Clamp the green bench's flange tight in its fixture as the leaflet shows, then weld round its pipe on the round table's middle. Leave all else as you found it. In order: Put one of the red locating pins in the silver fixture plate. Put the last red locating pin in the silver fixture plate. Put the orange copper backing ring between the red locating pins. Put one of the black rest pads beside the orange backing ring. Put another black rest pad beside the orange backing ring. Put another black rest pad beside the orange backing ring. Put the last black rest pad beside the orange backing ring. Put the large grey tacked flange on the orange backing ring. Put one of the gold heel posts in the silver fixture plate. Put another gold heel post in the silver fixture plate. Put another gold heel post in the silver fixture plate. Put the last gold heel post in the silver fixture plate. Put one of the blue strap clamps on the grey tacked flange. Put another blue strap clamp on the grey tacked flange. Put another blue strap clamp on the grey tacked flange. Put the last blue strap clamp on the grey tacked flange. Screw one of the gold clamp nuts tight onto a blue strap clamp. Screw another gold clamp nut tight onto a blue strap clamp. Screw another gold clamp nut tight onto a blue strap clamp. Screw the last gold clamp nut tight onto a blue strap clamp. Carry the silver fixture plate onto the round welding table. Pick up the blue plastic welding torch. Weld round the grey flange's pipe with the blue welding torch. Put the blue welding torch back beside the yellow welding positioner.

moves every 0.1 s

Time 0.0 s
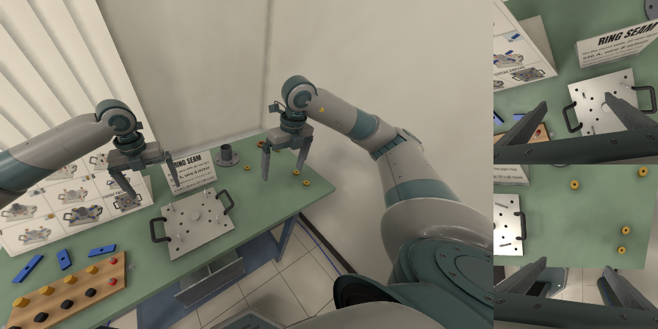C541 R530601353500600500592500539128e606569346 L421611341500600500592500539128e364563281 E477541

R500499499 L500499499
R500496499 L500496499
R500490499e498492501 L500490499e501492501
R499483499e498485501 L500483499e500485500
R499480498e498481501 L499480498e500481500
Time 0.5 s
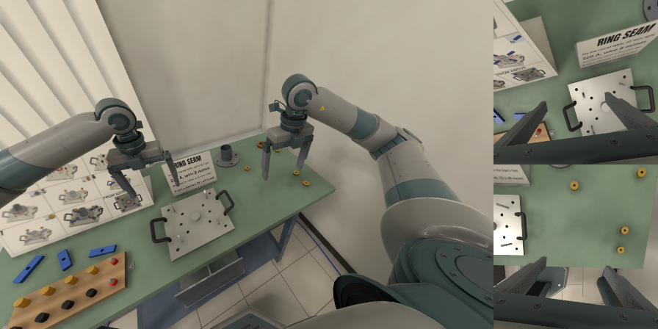C542 R530600353500600500592500539128e606569346 L421610341500600500592500539128e364563281 E477541

R499484498e499485500 L499484498e500485500
hold
hold
L500499499
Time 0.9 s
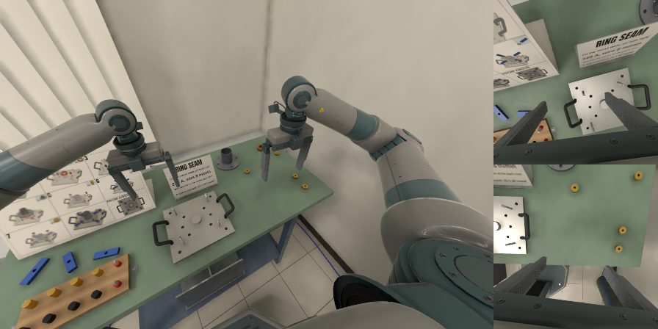C541 R530601353500600500592500539128e606570346 L421611341500600500592500539128e364564281 E477541

hold
hold
B500499502
B502492512
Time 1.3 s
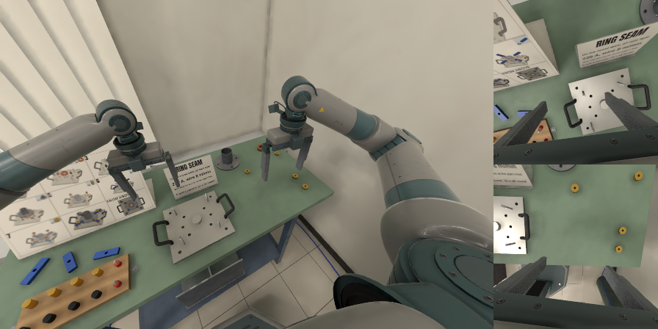C541 R530601353500600500592500539128e607570346 L421611341500600500592500539128e364564282 E477541

B505480528
B507472541
B507472540
B505482526
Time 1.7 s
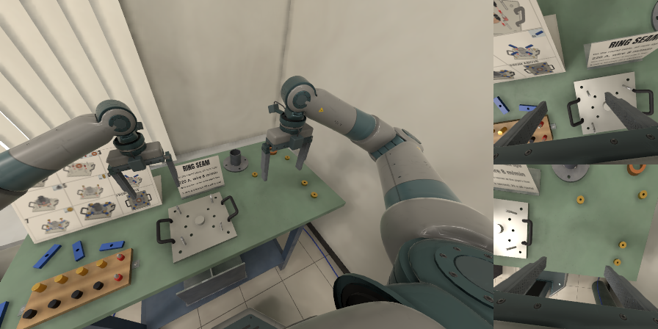C542 R530601353500600500592500539128e606570344 L421611341500600500592500539128e363564281 E477541

hold
hold
hold
hold
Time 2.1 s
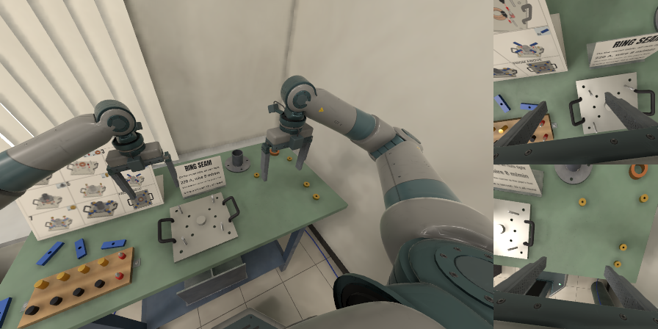C541 R530601353500600500592500539128e607570347 L421611341500600500592500539128e365564281 E477541

hold
hold
hold
hold
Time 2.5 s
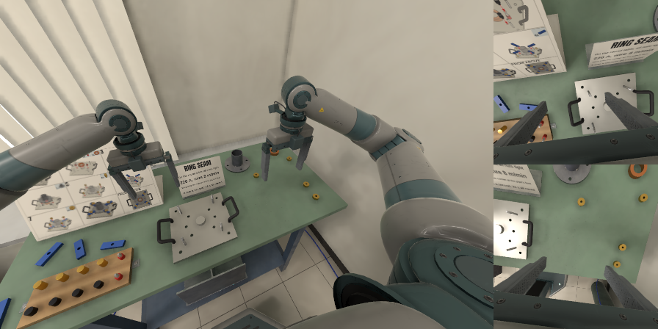C541 R530601353500600500592500539128e606570346 L421611341500600500592500539128e364564281 E477541

hold
E505499
E522497
E547493
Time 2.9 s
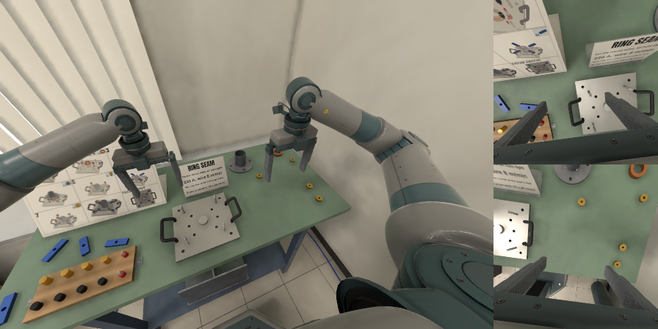C541 R535601351500600500594500535128e611570342 L426611344500600500594500535128e367564287 E480541

E577489
E606485
E632481
E653478
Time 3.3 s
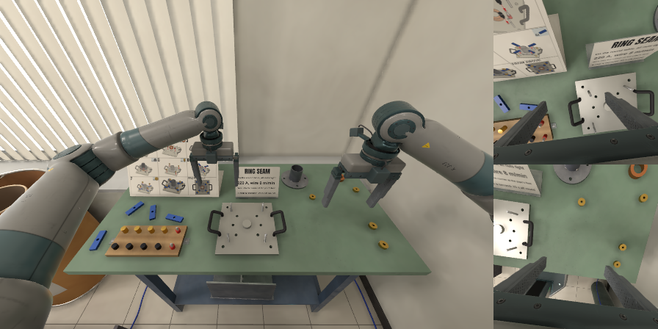C538 R584603324500600500600500492128e649571283 L482613364500600500600500492128e404565337 E505537

E667476
E675475
E675475
E669476
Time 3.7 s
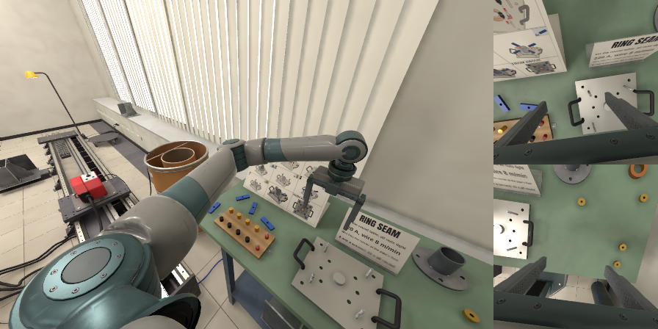C531 R626605243500600500569500428128e648574169 L576615340500600500569500428128e500568372 E546531

E656478
E636481
E611485
E581489
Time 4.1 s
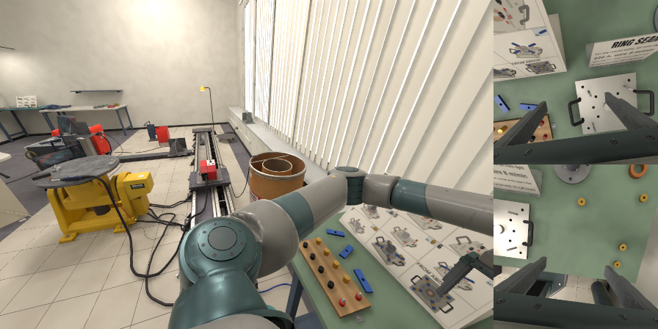C527 R615607172500600500520500402128e594575098 L625617281500600500520500402128e578570348 E579527

E550493
hold
hold
hold
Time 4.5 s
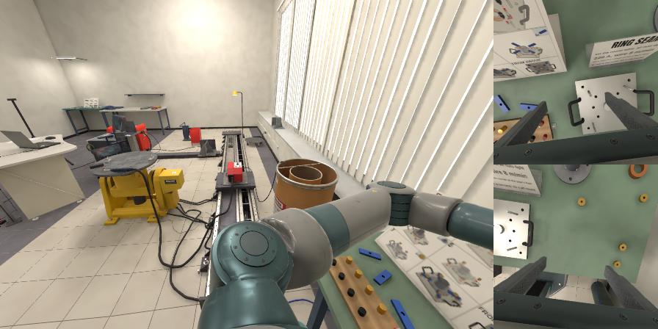C526 R607607157500600500507500400128e577576087 L631617264500600500507500400128e592570337 E586526

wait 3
E499500
E487501
E465504
E434508
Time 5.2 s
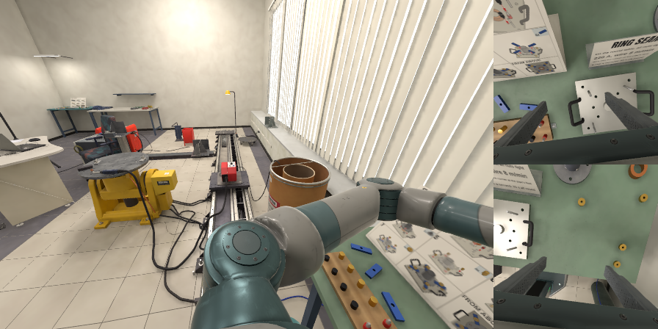C526 R612607165500600500514500401128e587576093 L628617274500600500515500401128e584570344 E582526

E402511
E373514
E351517
E338518
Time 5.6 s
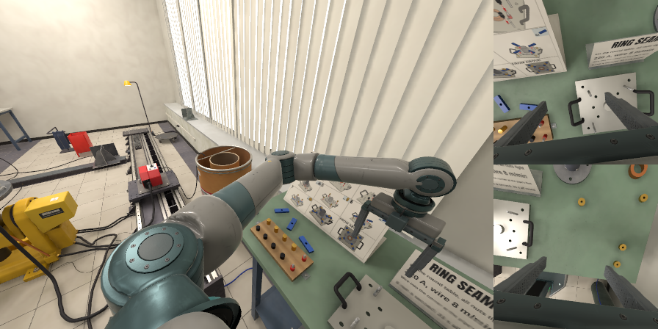C530 R627606230500600500562500421128e641574155 L587616332500600500562500421128e514568371 E552530

E335519
E341518
E356516
E380514
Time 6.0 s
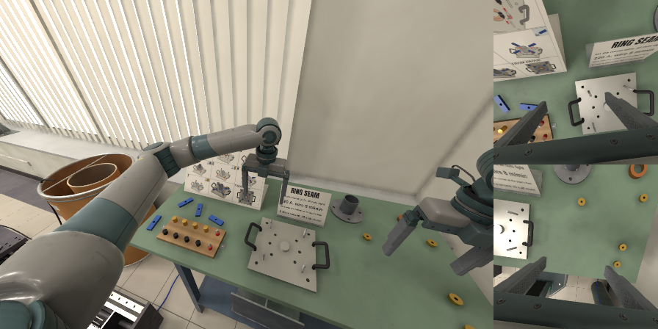C534 R599604308500600500597500475128e656572257 L505614364500600500597500475128e423567351 E514534

E410510
E445506
hold
hold
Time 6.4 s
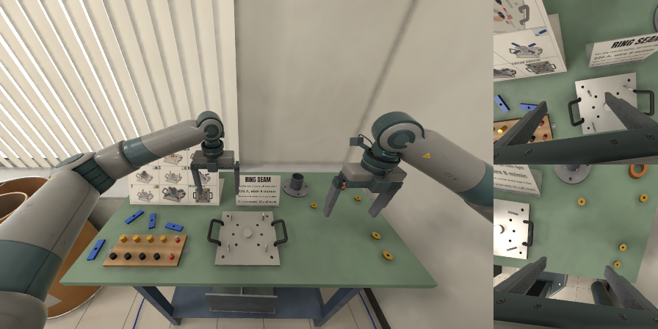C536 R576603330500600500600500500128e644572294 L471613362500600500600500500128e396566329 E500535

hold
hold
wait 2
L495493496500500500481e496491499
L490489491500500500462e488480496
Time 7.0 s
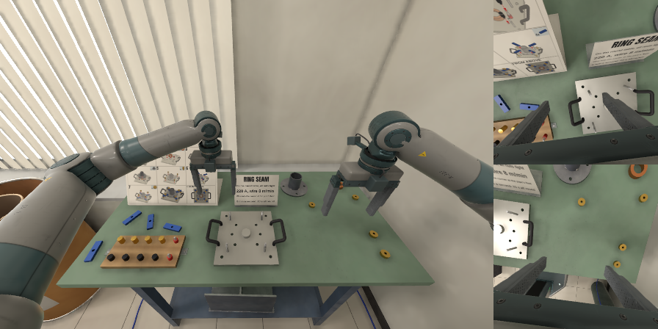C536 R575603330500600500600500500128e643572295 L470613361500600500600500500102e395566328 E500535

Re499502501 L478488482e473470488
L466492473500500500481e461473481
L455496465
L449499460500500499481
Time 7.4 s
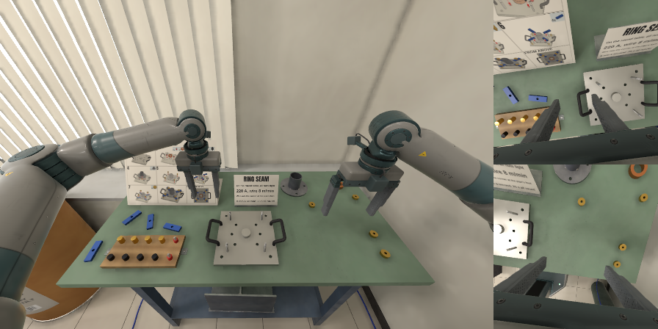C536 R575603330500600500600500500128e643572295 L460610353500600500600500500056e384557323 E500535

L447500458
L447502457499500500481
L448508458
L451517461
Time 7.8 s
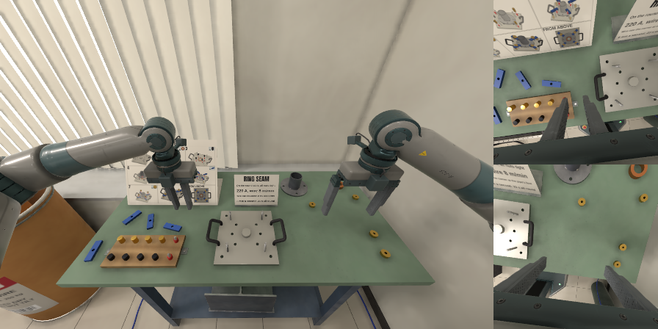C536 R575603330500600500600500500128e643572295 L443611340500600501600500500032e367557310 E500535

L459532467
L469545475
L481554484
L490555491500499500500e490525485
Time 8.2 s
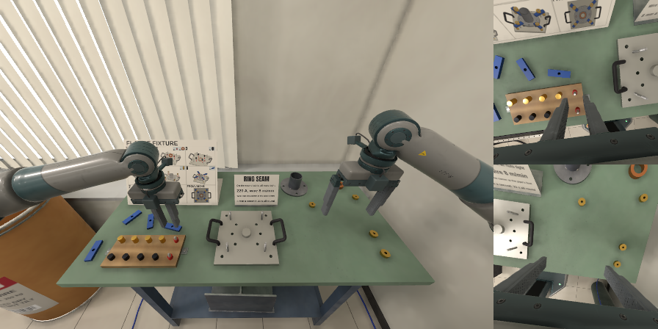C536 R575603331500600500600500500128e644572296 L434625333500600500600500500032e357564299 E500535

L496545496
L499533498
L500519498
hold
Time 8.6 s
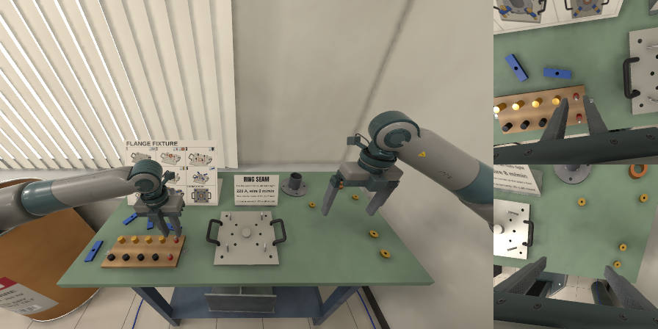C536 R575603331500600500600500500128e643572295 L433637332500600500600500501032e356570297 E500535

hold
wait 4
L500498499
hold
hold
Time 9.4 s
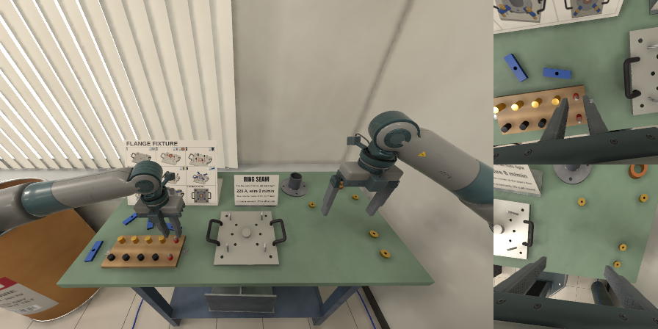C536 R575603331500600500600500500128e643572295 L433637332500600500600500501032e356570297 E500535

L500504499500500500497
L500511499500500500494
L500520499
L500524499
